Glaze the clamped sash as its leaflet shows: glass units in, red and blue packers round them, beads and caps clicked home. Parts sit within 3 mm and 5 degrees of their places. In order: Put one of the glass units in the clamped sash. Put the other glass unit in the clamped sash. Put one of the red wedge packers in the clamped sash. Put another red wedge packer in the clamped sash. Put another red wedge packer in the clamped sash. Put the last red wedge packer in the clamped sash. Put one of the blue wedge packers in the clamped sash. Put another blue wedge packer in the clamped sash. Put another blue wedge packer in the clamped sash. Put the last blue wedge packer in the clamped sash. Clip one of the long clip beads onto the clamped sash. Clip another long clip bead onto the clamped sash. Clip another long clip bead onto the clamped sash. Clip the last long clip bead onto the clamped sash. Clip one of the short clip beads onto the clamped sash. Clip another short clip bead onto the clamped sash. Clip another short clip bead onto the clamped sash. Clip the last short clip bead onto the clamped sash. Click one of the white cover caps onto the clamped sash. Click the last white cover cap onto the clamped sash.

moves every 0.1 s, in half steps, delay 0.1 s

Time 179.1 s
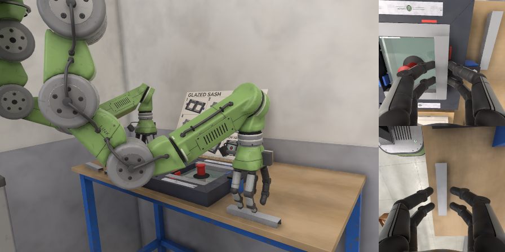C509 R535576408500600500565500576032t519476647i518524646m482524647r482476647e465540387 L452571517496600495423500564019t518516646i518482646m482483646r482517646e398523469

L503512495517504519500
L502512497513504514500
L500510500
L499506502
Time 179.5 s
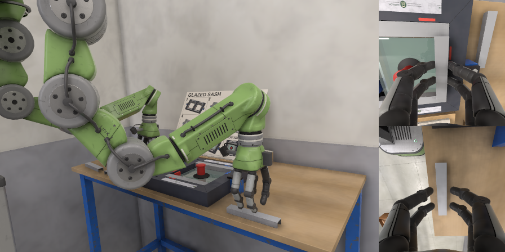C509 R535576408500600500565500576032t519476647i518524646m482524647r482476647e465540387 L452573517487599503425488565019t518516646i518482646m482483646r482517646e400523468

L498502503501500498500
L498500503505502496500
L496500500509502492500
hold
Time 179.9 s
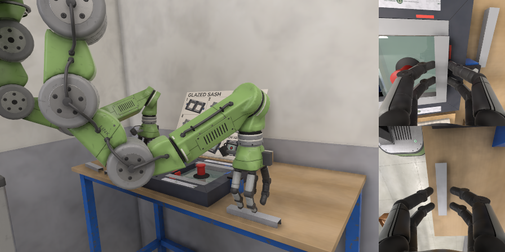C509 R535576408500600500565500576032t519476647i518524646m482524647r482476647e465540387 L452574517488599505426488566019t519516646i518482646m482482646r482517646e400524468

L496500500t500491496i500514494m500513495r500487495
Lt500497499i500505499m500505499r500495499
Lt500501500i500499500m500499500r500501500
Lt500501500i500499500m500499500r500501500
Lt500502500i500499500m500499500r500502500
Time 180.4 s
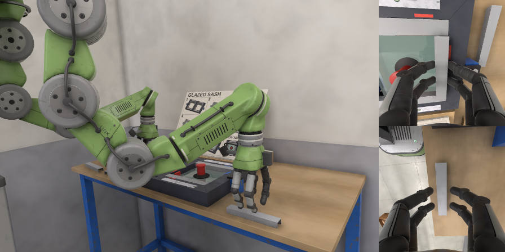C509 R535576408500600500565500576032t519476647i518524646m482524647r482476647e465540387 L452574517490599508425488566021t519517646i518481646m482481646r482518646e398526466

Lt500502500i500498500m500498500r500502500
Lt500503500i500497500m500497500r500503500
Lr500503500
Li500499500m500499500
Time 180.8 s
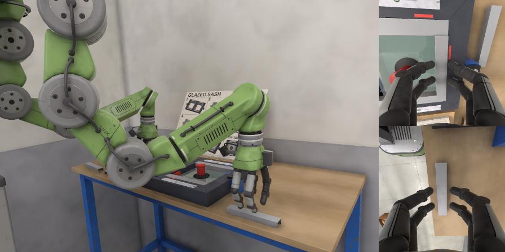C509 R535576408500600500565500576032t519476647i518524646m482524647r482476647e465540387 L452574517490599508425488566026t519520646i518478646m482479646r482520646e398526466

Lt500501500r500501500
L498496499499500497500t500498500i500502500m500502500r500499501
L496490500493500489500t500496500i500505500m500505500r500497501
L494482503485500482500r500496500
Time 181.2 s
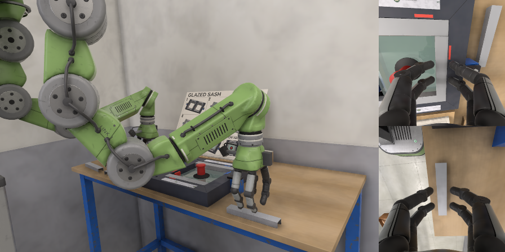C509 R535576408500600500565500576032t519476647i518524646m482524647r482476647e465540387 L452574517491599507425488566028t519521646i518477646m482478646r482522646e398526466

L496484502487500486500t500496500i500505500m500505500r500495500
Lt500496500i500505500m500505500r500495500
Lt500496500i500505500m500505500r500495500
Lt500496500i500505500m500505500r500495500
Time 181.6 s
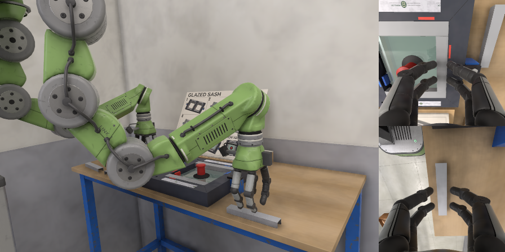C509 R535576408500600500565500576032t519476647i518524646m482524647r482476647e465540387 L452571518500600500425500566017t519516646i518483646m482484647r482517647e396526467

Lt500496500i500505500m500505500r500495500
Lt500496500i500505500m500505500r500495500
Lt500496500i500505500m500505500r500495500
Lt500496500i500505500m500505500r500495500
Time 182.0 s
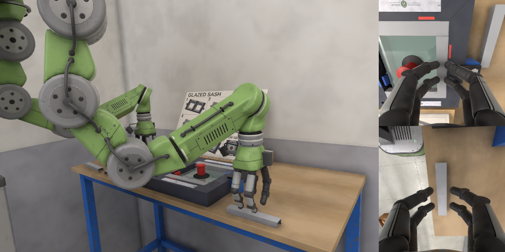C509 R535576408500600500565500576032t519476647i518524646m482524647r482476647e465540387 L452571517500600500425500566006t519511646i518489647m482489647r482511647e396526467

R498506499 Lt500496500i500505500m500505500r500495500
R498524499 L498500499t500496500i500504500r500495500
R497534501t500505500i500496500m500496500r500506500 L498502499t500498499i500505498m500505498r500495498
R497532501t500506500i500495500m500495500 L499502497t500495498i500509496m500509496r500491496
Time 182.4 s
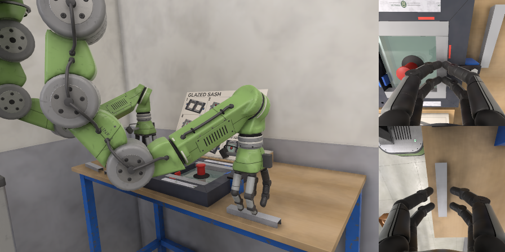C509 R535579408500600500565500576032t519476647i518524646m482524647r482476647e465541387 L452572518500600500425500566000t519507647i518493647m482493647r482507647e396526467

R498522499501498498500t500506500m500495500r500506500 Lt500496498i500507497m500507497r500493497
R498510499t500501500i500498500m500499500r500502499 L499500497
Rt500505498i500493498m500493498r500508497 L499502497
Rt500510496i500486495m500485495r500515494 L500508500
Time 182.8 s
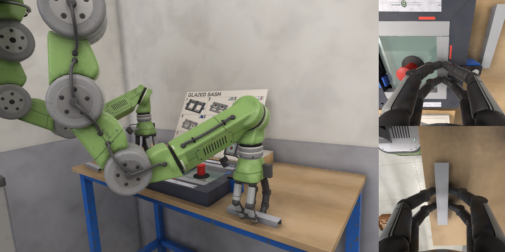C509 R535584408500600500564500577023t519482647i518520647m482520647r482482647e464543387 L452572517500600500425500566000t519506646i518494647m482494647r482506647e396526467

Rt500514494i500480492m500480492r500521492 L500512500t500497499i500505498r500494498
L498514499
Rr500519492 L497520498t500493497i500510495m500511495r500489495
L497526498t500488494i500517491m500518490r500482490
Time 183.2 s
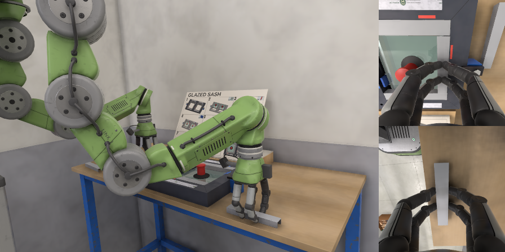C509 R535584408500600500564500577019t519484646i518518646m482518646r482484646e464543387 L452573517500600500425500566000t519506646i518494646m482494647r482506647e396526467

L498528499t500486493i500520489m500521489r500479489
Li500520490
hold
hold
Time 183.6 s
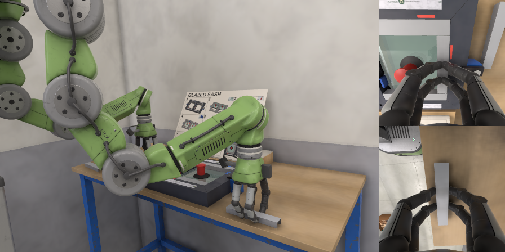C509 R535584407500600501564499577019t519484646i518518646m482518646r482484646e464543387 L452573517500600501425500566000t519506646i518495646m482495646r482505646e396527467

hold
hold
R502500504
R504502505
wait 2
R500490504 L497514498
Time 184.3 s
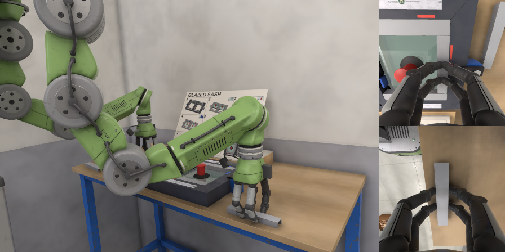C509 R535584407500600500564499577019t519484646i518518646m482518646r482484646e464543387 L452573517500600501425500566000t519506646i518495646m482495646r482505646e396527467

R500478504 L497504498
R500460507 L498492499
R496444511500498500500 L494480499i500519490m500520490r500480490
R491438520500488500500 L475468504500494500500t500494497i500510494m500511494r500489494
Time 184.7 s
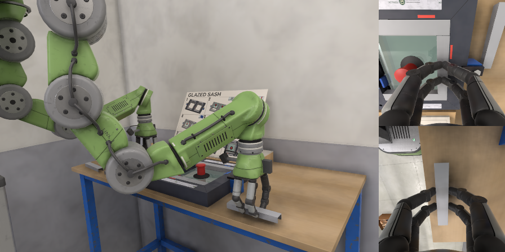C509 R535580409500600500564500576019t519484646i518518646m482518646r482484646e465541387 L452573517500600500425500566000t519506646i518495646m482495646r482505646e396526467

R487446530500474500500 L450466510500486500500t500508500i500494499m500494499r500506499
R485458542498458499500 L433476519500468500500t500517500i500482500m500483500r500517500
R482470552498448499500 L426488524500452500500t500517501i500482501m500482501r500518501
R482480559499444497500 L422494527500444500500
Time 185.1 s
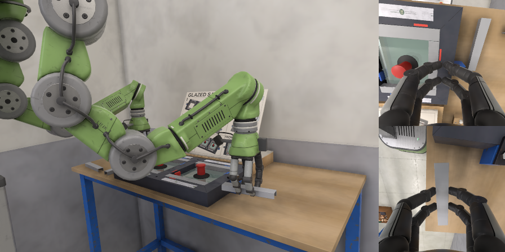C509 R533569415501600500549500587019t519484646i518518646m482518646r482484646e466535389 L443567519500600500417500556007t519513646i518490645m482490645r482510645e392525466

R484488560501444498500 L420498526499442502500
R482494559501444498500 L422500522499442502500r500502500
R480498558501444498500 L422500522500442500500i500499500e473500491
R480498558501444498500e499500509 L421500524500442500500e474494492
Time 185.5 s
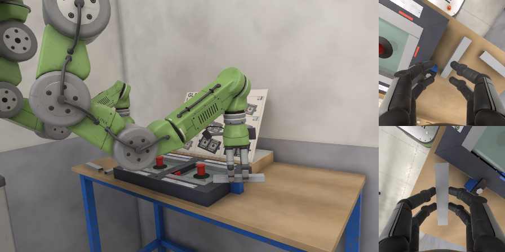C509 R530566428502600500509500600019t519484646i518518646m482518646r482484646e466532393 L427566525500600500401500517032t519524647i518477646m482476647r482524647e385527464

R482498559501444498500 L421500524499442502500
R482500559501444498500 L420502523501442503500
R482500559502444497500t500511496m500481492 L422500522501442503500
R482500559502444497500 L422504522499444502500
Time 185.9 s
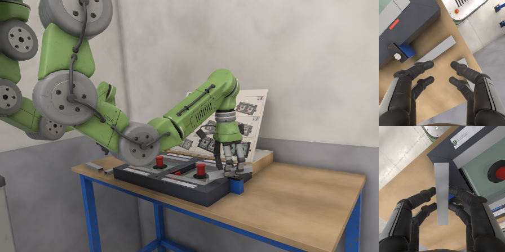C509 R526566441503600501467500594019t519484646i518518646m482518646r482484646e467531397 L410566530501600500404501473032t519524647i518476646m482476647r482524647e380527463

R480502558503444499500 L424508523500444500500
R482506559503448499500 L427518522502452501500
R482510554504456498500 L433528519501466503500
R487516543503474499500 L451538513499482502500
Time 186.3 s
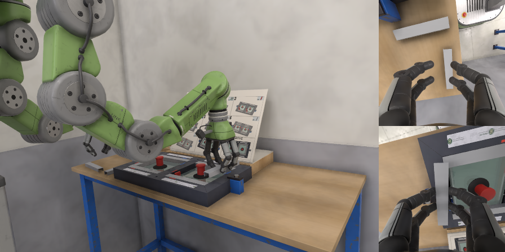C509 R522567454504600503432500573019t519483646i518518646m482518646r482484646e468531401 L393568535501600500422501437032t519524647i518476646m482476647r482524647e377529463

R490522529501490498500 L473540507
R495516513 L490526501
R499504502 L497508498502500501500
R499498497502500501500
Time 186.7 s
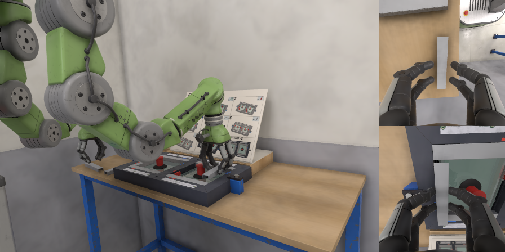C509 R520571461504600504423501564019t519483646i518518646m482518646r482484646e468532404 L386576537500600499427500431032t519524647i518476646m482476647r482524647e375533464

hold
hold
hold
hold
R499498497
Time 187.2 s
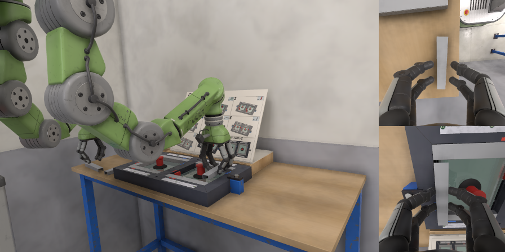C509 R520571461504600505423500564019t519483646i518518646m482518646r482484646e468532404 L386576537500600500427500431032t519524647i518476646m482476647r482524647e375533463

R499498495
hold
hold
hold
R496506500492500491500
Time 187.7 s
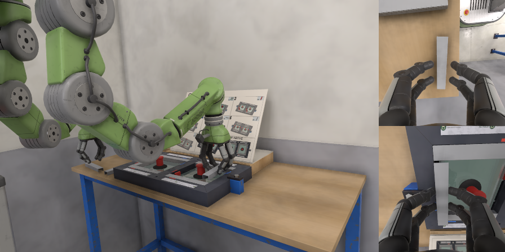C509 R520571461504600505423500564019t519483646i518518646m482518646r482484646e468532404 L386576537500600500427500431032t519524647i518476646m482476647r482524647e375533463

R495512501483500481500
R496514500487500486500
R497510498
R499504495501500498500
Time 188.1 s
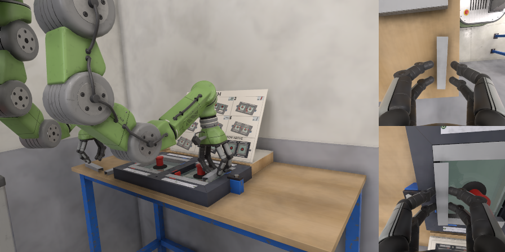C509 R519573461512599497424512564019t519483646i518518646m482518646r482484646e466533405 L386576537500600500427500431032t519524647i518476646m482476647r482524647e375533463

R498500492500500500500
R499500495495502504500
R501502498491502508500
hold
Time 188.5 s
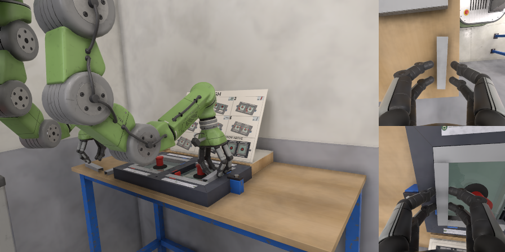C509 R519574460512599496424512564019t519483646i518518646m482518646r482484646e466533405 L386576537500600500427500431032t519524647i518476646m482476647r482524647e375533463

R501498498t500509497i500486495m500485495r500514495
Rt500503499i500495499m500495499r500505499
Rt500499500i500501500m500501500r500499500
Rt500499500i500501500m500501500r500499500
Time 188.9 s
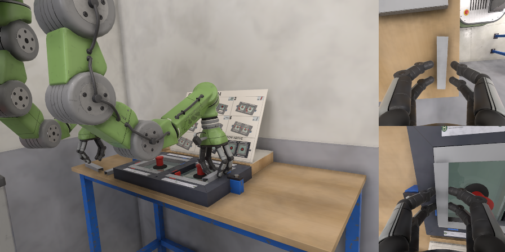C509 R519574460509599493424512564020t519483646i518518646m482518646r482483646e467531406 L386576537500600500427500431032t519524647i518476646m482476647r482524647e375533463

Rt500498500i500502500m500501500r500498500
Rt500498500i500502500m500502500r500498500
Rt500497500i500503500m500503500r500497500
Ri500502500r500497500
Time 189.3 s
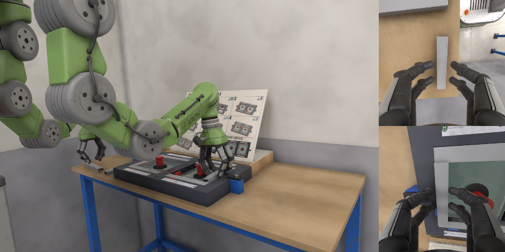C509 R519574460509599493424512564025t519481646i518521646m482521647r482481647e467531406 L386576537500600500427500431032t519524647i518476646m482476647r482524647e375533463

Rt500498500i500501500m500501500r500497500
Rt500498500
R501498498501500503500t500503500i500498500m500497500r500503500
R502490497508500509500t500505500i500495500m500495500r500505500
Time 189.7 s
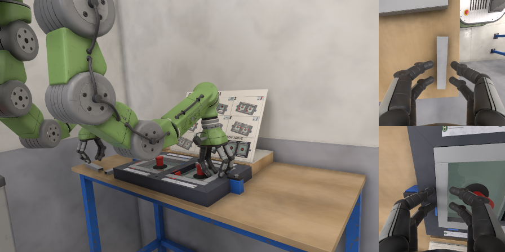C509 R519574460509599493424512564029t519478646i518523646m482523647r482478647e467531406 L386576537500600500427500431032t519524647i518476646m482476647r482524647e375533463

R503482495516500516500m500495500r500505500
R503486495513500514500t500505500i500495500m500495500r500505500
Rt500505500i500495500m500495500r500505500
R498498499t500505500i500495500m500495500r500505500
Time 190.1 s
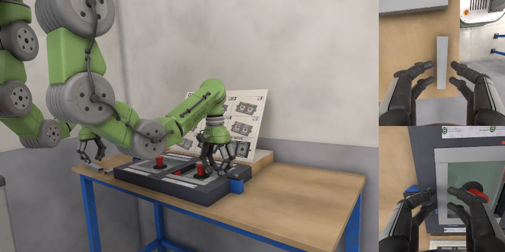C509 R520572460501600500424500564019t519483646i518518646m482518647r482483647e469530405 L386576537500600500427500431032t519524647i518476646m482476647r482524647e375533463

Rt500505500i500495500m500495500r500505500
Rt500505500i500495500m500495500r500505500
Rt500505500i500495500m500495500r500505500
Rt500505500i500495500m500495500r500505500
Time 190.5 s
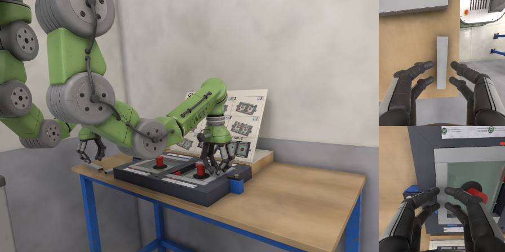C509 R519571460500600500424500564007t519490646i518512647m482512647r482489647e469530405 L386576537500600500427500431032t519524647i518476646m482476647r482524647e375533463

Rt500505500i500495500m500494500r500505500 L499508497
R498500499t500503500i500495500m500495500r500505500 L501528498
Rt500502499i500496498m500496498r500504498 L501536498t500495500i500505500m500506500r500495500e500526496
R498502499t500505498i500493497m500493497r500507497 L501532498503500499500e499522495
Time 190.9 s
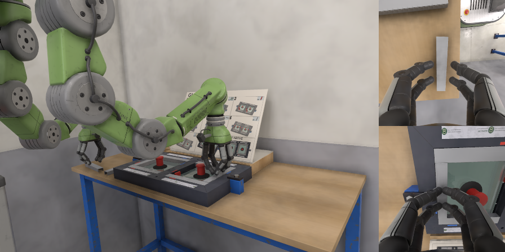C509 R519572460500600500424500564000t519494647i518508647m482507647r482493647e469530405 L386579537500600499427500431032t519524647i518476646m482476647r482524647e375534463

R498502499 L499522497t500495500r500495500
R500498500 Lt500498499m500503499r500497499
R498502499 Lt500493498i500509497m500510497r500490497
R498508499 Lt500488495i500517493m500517493r500483493
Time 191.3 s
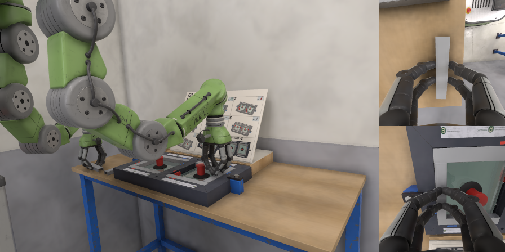C509 R519572460500600500424500564000t519495647i518507647m482506647r482494647e469532406 L387584537500600500427500431023t519519647i518481647m482481647r482519647e375537462

R498512499 Lt500486495i500519492m500520492r500480492
R498514499
R498520499t500509496i500487494m500487494r500513494 Lt500488495
R499526497t500513493i500480490m500481490r500520490 Lr500482493
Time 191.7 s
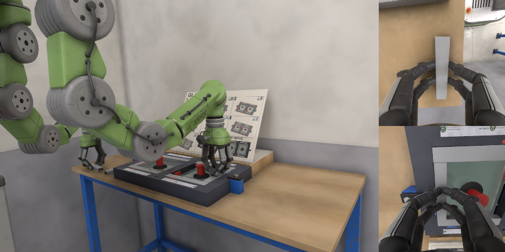C509 R519573461501600500424500564000t519495647i518507647m482506647r482494647e469532406 L386584537500600501427501431019t519517646i518482646m482483646r482517646e375537462

R499526497t500514493i500479489m500479489r500521489
hold
R497526498
Ri500480490
hold
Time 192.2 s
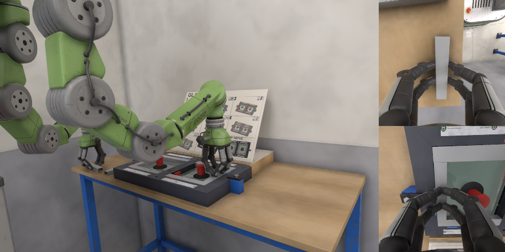C509 R519573460501600501424500564000t519496646i518507646m482506646r482495646e469532406 L386584537500600501427501431019t519517646i518482646m482483646r482517646e375537462

hold
L503500502
L505500503
L505500503
hold
L503500502
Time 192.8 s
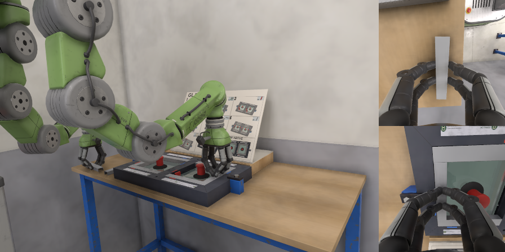C509 R519573460501600500423500564000t519496646i518507646m482506646r482495646e469532406 L386584537500600501427501431019t519517646i518482646m482483646r482517646e375537462

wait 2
R497516498 L502492501
R497504498 L503482502
R497492498 L504462500
R499480495m500480490r500520490 L505442496
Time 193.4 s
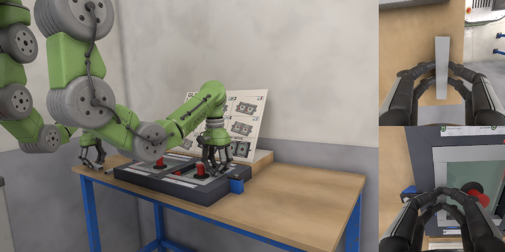C509 R519573461500600500424500564000t519496646i518507646m482505646r482495646e469532406 L387582537500600501427501431019t519517646i518482646m482483646r482517646e375537463

R510472475500504500500t499508496i500486493m500486493r500514493 L513420489500502500500
R521470452500510500500t499498499i500498498m500499498r500501498 L532410481500508500500
R535468432500518500500t500490500i500507500m500508500r500491500 L564432470498516499500
R544464419500526500500t500490500i500509500m500509500r500490500 L592468456497524501500
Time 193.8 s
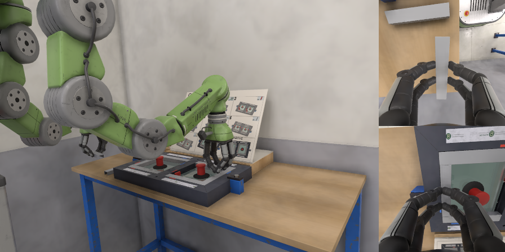C509 R521568456500600500426500567000t518495646i518507646m482506646r482494646e470530404 L391567536500600501426501433019t519517646i518482646m482483646r482517646e376530464

R546464416500530500500t500492501i500508501m500508501 L608492449497534501500
R543464421500530500500 L609498448497542498500
R534470434500524500500 L607500444497550498500
R526476448497514501500 L605500443497554498500
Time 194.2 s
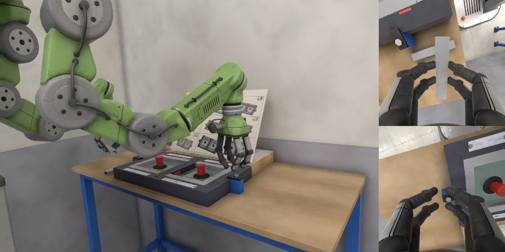C509 R531561439500600501441499581014t518485647i518515646m482515647r482485646e471526398 L412563526500600500412500453019t519517646i518482646m482483646r482517646e380527462

R515486470497506501500 L604500440497556498500
Re489456491 L604500440497556498500e525454493
L605500438497556498500e530452496
R498498499 L605498438498556496500e542476503
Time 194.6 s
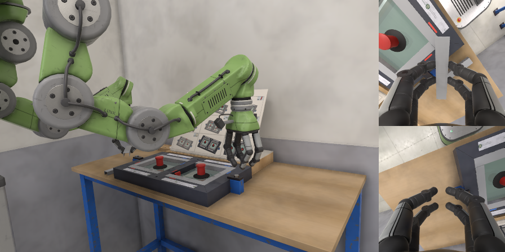C509 R535558432500600500447500585015t518485647i518515646m482515647r482485646e473523396 L435563514498600498400498492019t519517646i518482646m482483646r482517646e386522461

Re485462494 L604498440498558496500e552490509
Re485462494 L606498441497556498500
Re485462494 L606500441497552498500
Re485462494 L606498441497548498500
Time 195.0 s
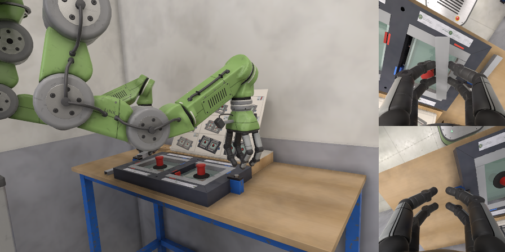C509 R535558432500600500446500584015t518485647i518515646m482515647r482485646e473523396 L458563501497600496406499533019t519517646i518482646m482483646r482517646e397517462

Re485462494 L603498442498540499500
Re485462494 L603498442499532497500
Re485462494 L592510449499522497500
L575522458499514497500
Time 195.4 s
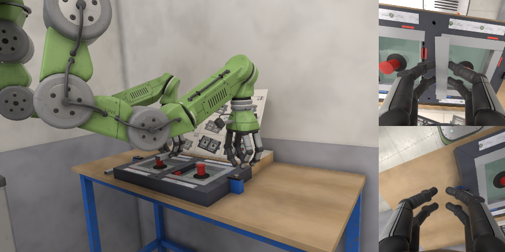C509 R535558432500600500446500584015t518485647i518515646m482515647r482485646e473523396 L481563489495600496420498559019t519517646i518482646m482483646r482517646e413513463

Re487464495 L546534473
R496498500 L520536489
L504524498
Re487464495
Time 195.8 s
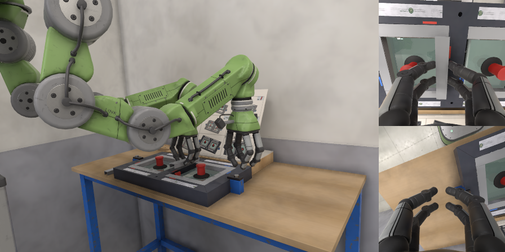C509 R535558432500600500446500584015t518485647i518515646m482515647r482485646e472523396 L492570483494600496423498564019t519517646i518482646m482483646r482517646e422514462

Re487462495 L497500501499500497500
Re487464495 L497500501
hold
hold
